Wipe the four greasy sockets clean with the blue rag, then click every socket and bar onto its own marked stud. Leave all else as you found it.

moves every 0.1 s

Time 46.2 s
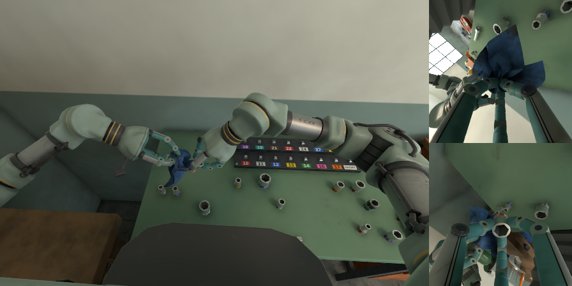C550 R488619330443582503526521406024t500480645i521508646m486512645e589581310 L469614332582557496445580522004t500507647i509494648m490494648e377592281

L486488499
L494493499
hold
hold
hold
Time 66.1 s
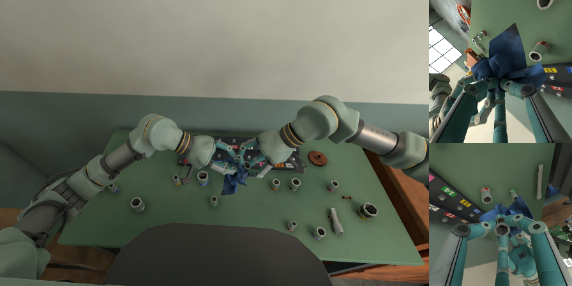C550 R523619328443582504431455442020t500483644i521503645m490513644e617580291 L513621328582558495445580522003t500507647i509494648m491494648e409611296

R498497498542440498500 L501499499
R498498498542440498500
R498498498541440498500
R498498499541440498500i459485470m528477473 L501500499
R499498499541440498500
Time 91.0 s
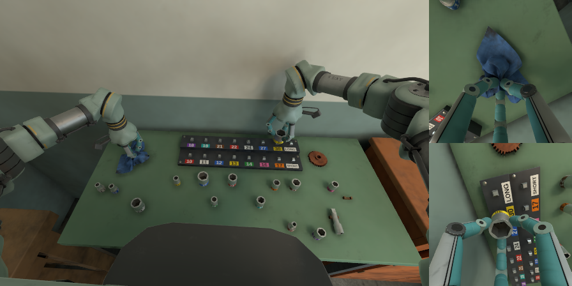C550 R563637375502600499428501430035t500474646i525511646m481514645e592557314 L422650363501600500403500524004t500507648i509494648m491494648e387579301

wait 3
L501498499
hold
hold
R501502497500499500500 L501498499t500491494i487509491m513508491
R501507497500498501500 Lt500506498i501501496m499500496
R501512497 Lt500523499i516492498m484491498
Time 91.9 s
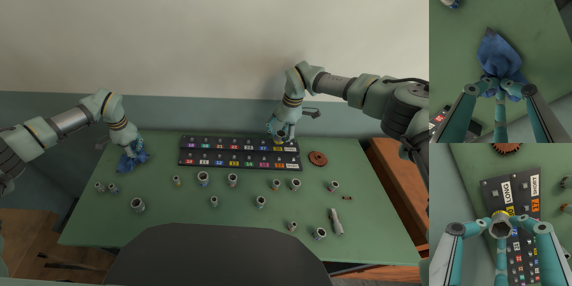C550 R563638375502600499429501430035t500474646i525511646m481514645e592558314 L422650363501600500403501524004t500508647i509494648m490495647e387579301

R501514498 Lt500528500i522488499m479487499
R500514498 Lt500524500i521487500m479487501
R500514498 Lt500511500i512493501m488493501
R501516497 Li505497500
R501517498t500521490i471484484m524485485
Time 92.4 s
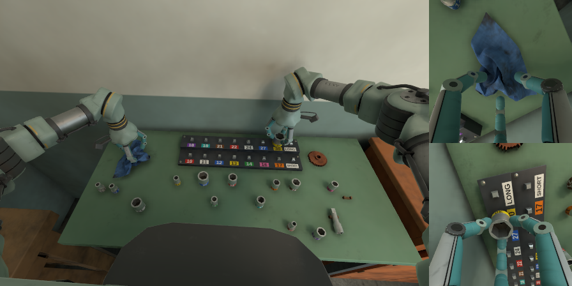C550 R564642375501600500429501429035t500474645i525511646m481514645e591561315 L422650363501600501403500524056t500537647i531482647m469482647e388579302

R501517498t500523490i469485483m524483484
R501515498t500524489i467484482m526482483
R501510497t500526487i465484479m528480480
R501502497t500527487i465483479
R501497497
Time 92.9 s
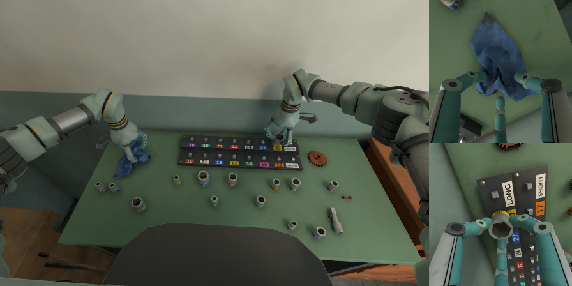C550 R564643376501600499429501429035t500474645i525511645m482514645e591562315 L422650364501600500403501524057t500537647i531482647m469482647e388579303

R501494497i464483478
R501494497
hold
Ri465483479
hold
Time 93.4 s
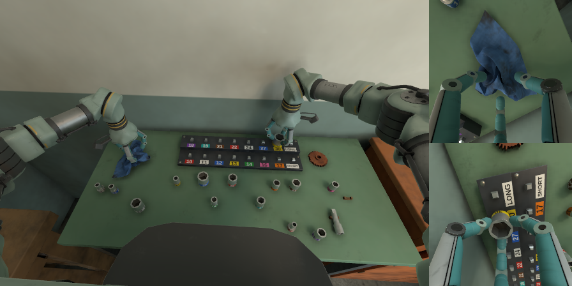C550 R563643374501600499430500429035t500474645i525511646m481514645e591561313 L422650363501600500403500524057t500537647i531482647m469482647e387579301

Rt500526488i466483480m528481481
hold
R501496498500500500500t500513495i482491492m515490492 L501494498
R501497498t500500499i499500500m501500500 L501486498
R501496498t500499500i501501500m499501500 L498472495
R501494498t500498500i502501500m498501500 L494458488
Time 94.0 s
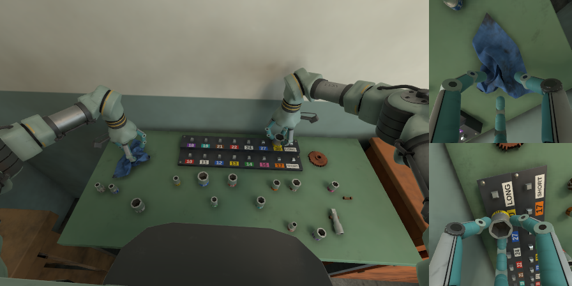C550 R564643374501600499430500429039t500472646i526512647m479515646e592561313 L422647363501600500403500524057t500537647i531482647m469482647e386577301

R501490498t500497499i503501499m498501499 L485459475500502500500
R500483498t500494500i504503500m494502500 L475474460
R498480495i503504500m492502500 L466493446500503500500
R493482491 L461506439500503500500
R483488482m496501501 L460510437500504500500
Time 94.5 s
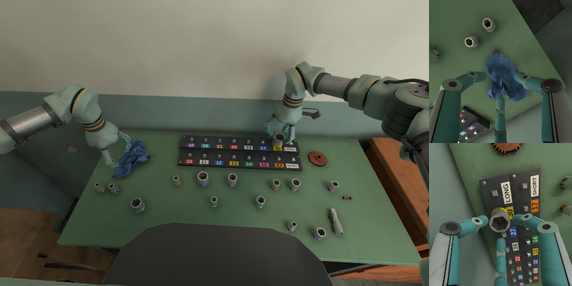C550 R563637374501600499430500429051t500466646i530516646m472517646e593557313 L412638348500600501404500527057t500536647i531482647m469482647e373571288

R470496469500501500500i500501500 L461511439499504500500
R459501458 L468511447499503500500
R452504451 L477512461
R449504449500501501500 L487510476500501500500
R448505448500502501500
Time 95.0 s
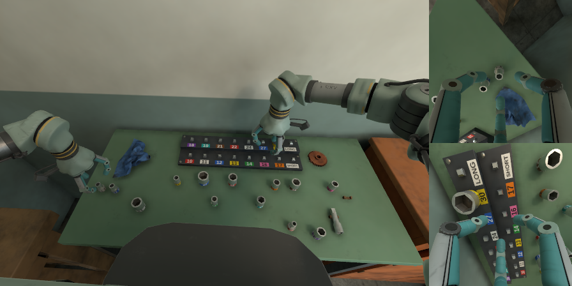C550 R548637360502600499429501430052t500466646i530517646m470518647e595556313 L400644329500600500405500531057t500536647i531482647m469482647e363567271

R447505448
R447505448500502501500
R447505447e476506510
R448504447e471507511
R448504447500501501500e468510511
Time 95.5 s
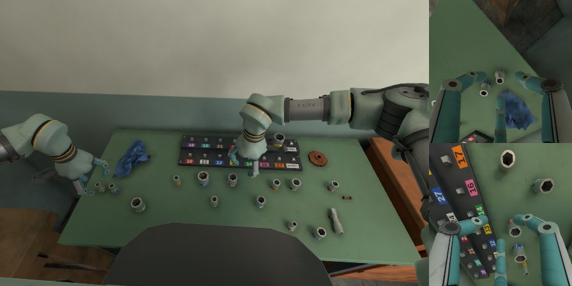C550 R526639339501600500427500431052t500466646i530517646m470518647e589559316 L399644328500600500405500531057t500536647i531482647m469482647e362567270

R448504448500502501500
R448505448
R449505449
R457505456500501500500
R468507467
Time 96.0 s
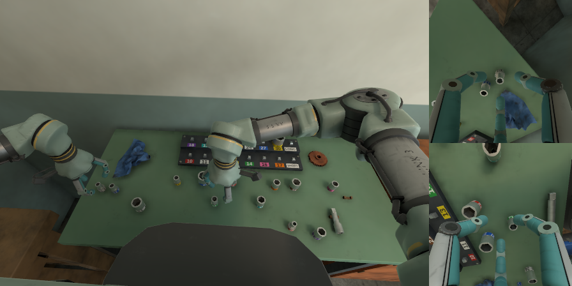C550 R505642319500600500426500433052t500466646i530517646m470518647e573565320 L399644328500600500405500531057t500536647i531482647m469482647e363567270

R482507480
R492505490
hold
hold
hold
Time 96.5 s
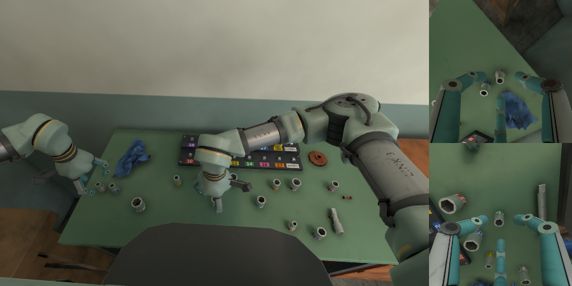C550 R500644314500600500426500433052t500466646i530517646m470518647e568567320 L399644328500600500405500531057t500536647i531482647m469482647e363567270

hold
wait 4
R502499500
hold
hold
hold
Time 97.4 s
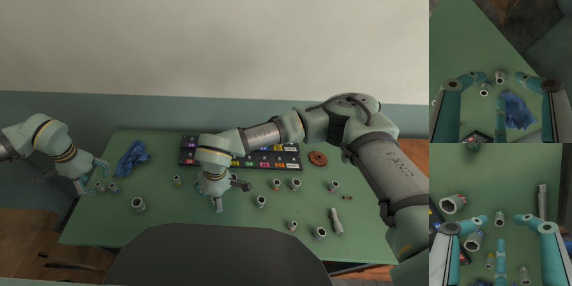C550 R500644315500600500426500433052t500466646i530517646m470518647e568567320 L399644328500600500405500531057t500536647i531482647m469482647e363567270

R501508500t500503501i497499501m504497500 L503510500t500495500i496502500m504502500
R500517501t500511501i490495501m510493500 L504521501t500487500i490506500m511506500
R501523501i490494500m510493500 L505526501i490506500m511506500
R500521501501501501500t500513500i488493500m511493500 L503523500500501501500t500487500i490506500m511507500
R501514500t500507499i493496499m506497499 L502514500t500487500i489506500m511507500
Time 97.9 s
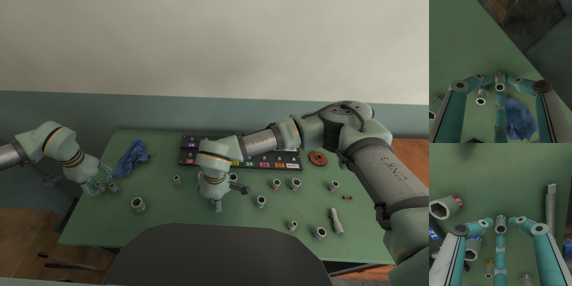C550 R500651315500600500425500433027t500479647i519511647m481511647e568572319 L400652329500600500405500531030t500522647i521488647m480489647e364571272

Rt500512495i485492493m514492493 L501507499t500489500i489506500m510506500
Rt500504500i496498500m503498500 Lt500494500i495503500m506503500
R501500498500500500500t500501501i499500501m502499501 L501499498500500500500t500497499i495503499m504502499
Rt500512494i485491491m515492492 Lt500493496i492505495m508505495
R501499499t500526482i467481472m532482473 Lt500488494i485509491m515509491
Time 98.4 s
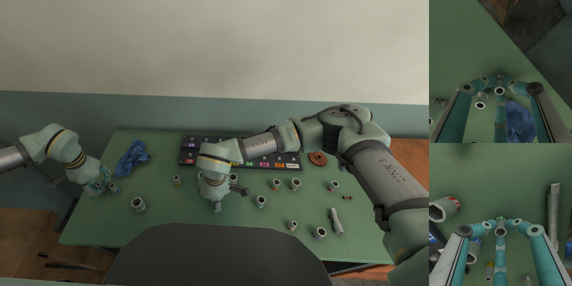C550 R500652315500600500425500434015t500484646i514508646m486508646e568573319 L400653329500600500405500532013t500513646i513491647m488493646e364572272

Rt500531477i462478463m537479464 Lt500490495i488508493m512507493
Rt500528480i466479468m534481469 Lt500488494i486509492m514507492
Rt500529480i465478466m535480468 Li486510491m514507491
Rt500530479i463477463m536479465
Rt500530478i462476462m537479464
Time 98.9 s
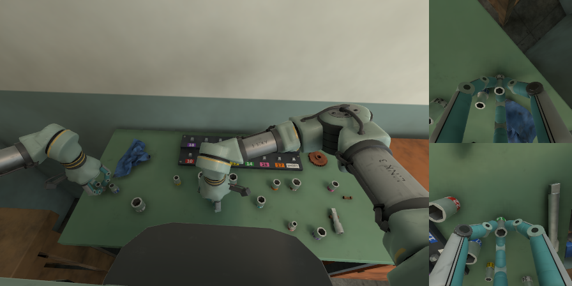C550 R500652315500600500425500434013t500486644i513509645m487507644e568573319 L400653329500600500405500532011t500513646i513492646m489494646e364572272

Lt500487494i485510491m514508492
Ri463476462 Lt500487493i485511490
Lm514508491
hold
hold
R501492498 L501490499
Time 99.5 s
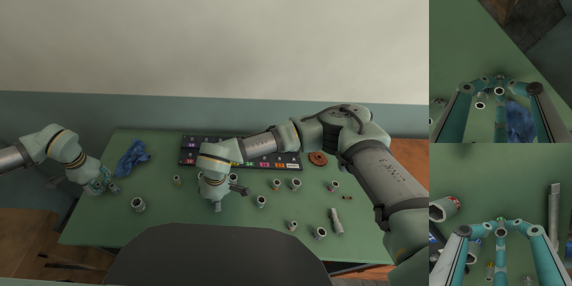C550 R500652315500600500425500434013t500486644i513509645m488507644e568573319 L400653329500600500405500532011t500513646i513492646m489494646e364572272

R502484499 L503481500
R506470505 L517472506500501500500
R512463514500499500500 L534471512499502500500
R523467528500498499500 L553478518499504500500
R532479540500497499500 L565487522499504500500t500486493i483512489m515509491
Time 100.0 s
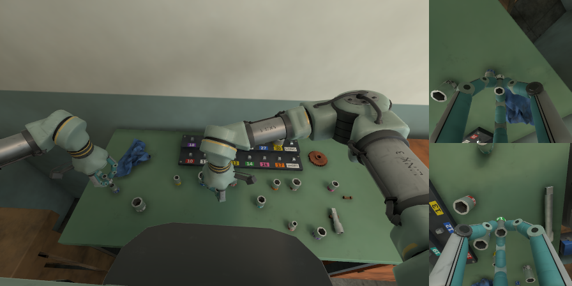C550 R505641321500600500426501433013t500486644i513509645m488507644e572566320 L411645333500600499406500534011t500513646i513492646m489494646e367571278

R539491549500497499500 L571494524499504500500t500484491i481514487m518510489
R541497552500497499500 L572496525499504500500t500482490i479515485m520511487
R542499552500497499500 L572497525499504500500t500482489i478515484m521512486
R542498552500497499500 L571497525499505500500m520512486
R542498551501497499500 L572497525499505500500t500482490
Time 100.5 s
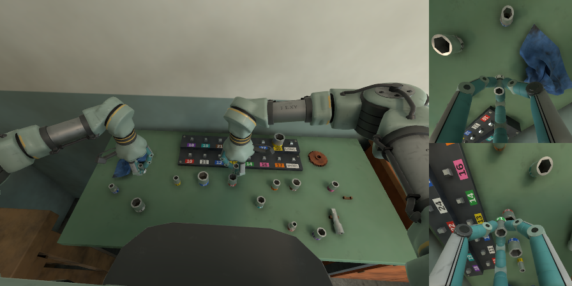C550 R520640341502600500429501430013t500486644i513509645m488507644e582560318 L439644343500600498408501540011t500512646i513492646m489494646e383578297

R541498551501497499500i463475461 L572496525499505500500
R539499548501497498500 L572497525499504500500t500481489i477516483m521512485
R535501542 L572497525500504500500
R524505528 L572497525500504500500
R513509515 L572497524500504500500
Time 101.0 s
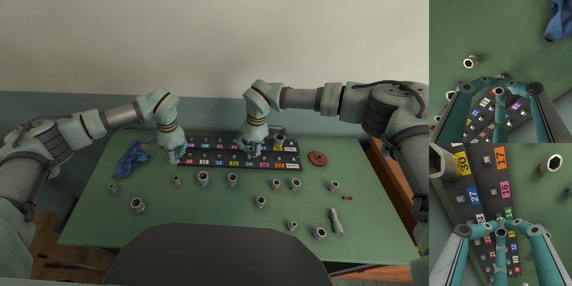C550 R534641358503600500431502428013t500486644i513508645m488507644e584559317 L467644353499600496411501545011t500512646i513492646m489494646e407581314

R504509504 L570497524500504500500
L566498522499504500500
L552501517500504500500
L536504511
L519504506
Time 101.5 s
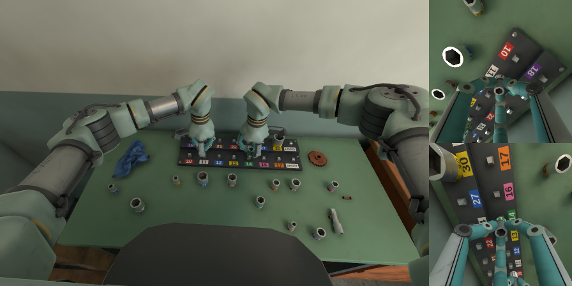C550 R534644359503600500431503428013t500486644i513508645m488507644e583561317 L489644361499600495413501549011t500512646i513492646m489494646e431580323

hold
R499498498 Lt500482489i478517483m520512486
hold
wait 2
Lt500481489i477517482m521513485
Li476517482
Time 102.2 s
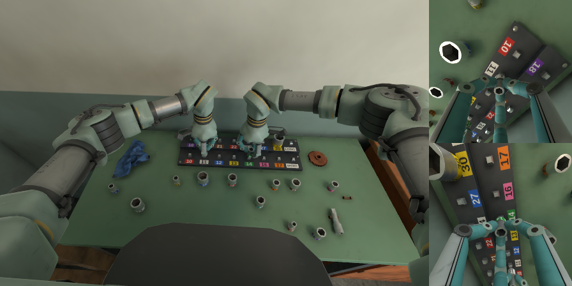C550 R534644359503600501431503428013t500486644i513508645m488507644e584561317 L491645362499600496413501549011t500512646i513492646m490494646e434580323

hold
L499499498
hold
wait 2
R499503498499501500500 L499501499500498499500
R499507498 L498504499500497498500
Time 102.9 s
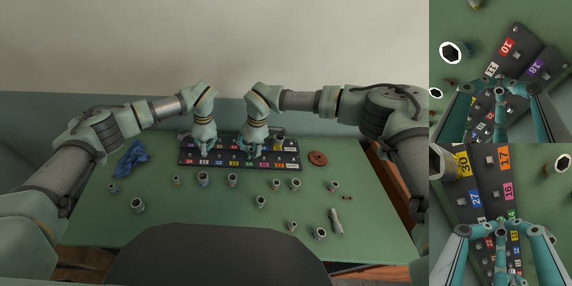C550 R534644359503600500431503428013t500486644i513508645m488507644e584561317 L490645362499600496413502549011t500512646i513492646m489494646e433581323

R499512498499501499500 L498509499500496498500
R499514499 L498512499
R499514499 L499515498
R500515499 L500516498
R501516498i462475459m537480464 L499517498
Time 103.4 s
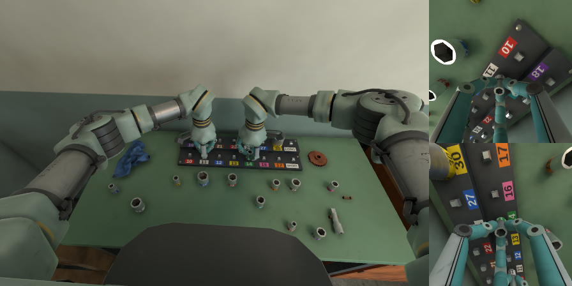C550 R534648360504600500430503428013t500486644i513508645m488507644e582564317 L490649362502600496411503546011t500512646i513492646m489494645e433584322

R501517498 L498518498500500500500
R501516499t500533475i460477459m537478462 L499517498t501480488i476518481m522513485
Ri460478458m537478461 L498514498t500479488i474514482m525514482
R501507499 L498510498t500478487i473515481m526514481
R501502498 L498505498t500477486i473515480m526515480
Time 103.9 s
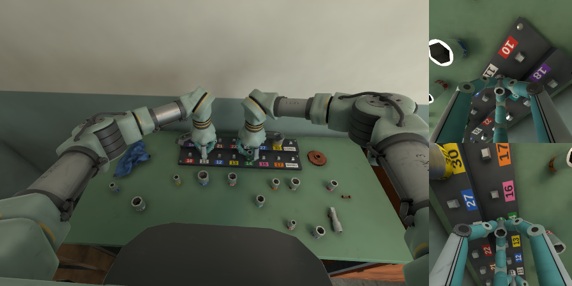C550 R534650361504600500430503428013t500485644i513507644m489507643e581566319 L491650364502600497411504546011t500513646i513493645m489494645e434585324

R501498498 L498500498
R501495498 L498497498
R501495498 L498496498
hold
hold
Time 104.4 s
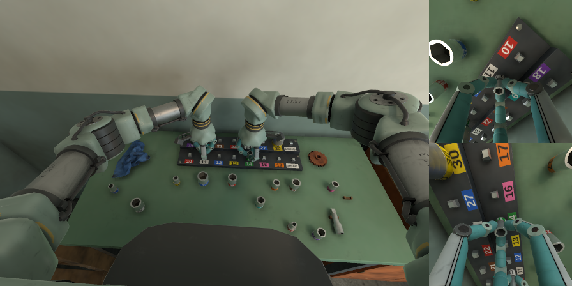C550 R534649359504600499431502428013t500485644i513508644m489507643e582564317 L490650362502600496411504546010t500512645i513492646m489494645e433584321

R501496498t500526482i467481471m531481473 L499497498t500484491i479513486m521512486
R501497498t500510495i487492493m512493493 Lt500494497i492505496m508505496
R501495499t500499500i500500501m500501500 L499495498t500501500i501500500m499500500
R501492499t500498500i501501500m499501500 L499492498t500502500i502499500m498499500
R501486499t500497500i502501500m498501500 L499483498t500503500i503499500m498499500
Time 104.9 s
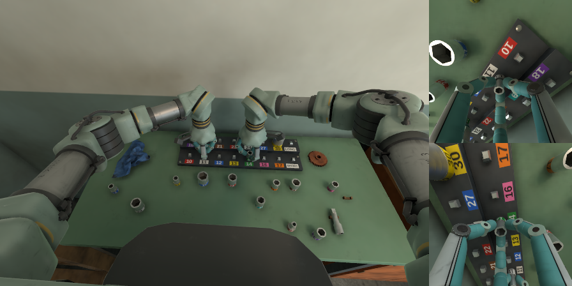C550 R534648359504600499430502428019t500483645i515509646m486509645e582564317 L490649362502600496411503546016t500514646i515490646m487492646e433584322

R501480498t500497500i503501499m498501499 L499475498t500504499i503499499m497498499
R503479494500501500500t500486501i513507500m488507501 L497475495t500513501i511495500m489494500
R507483488500501501500t500484502i516509501m482510502 L492480489t500517501i514493501m483491500
R516489475500502501500t500486501i513508501m485508502 L480489476501500501500t500515501i511494501m486492501
R525495462500502502500t500492501m492504501 L469495464m492495500
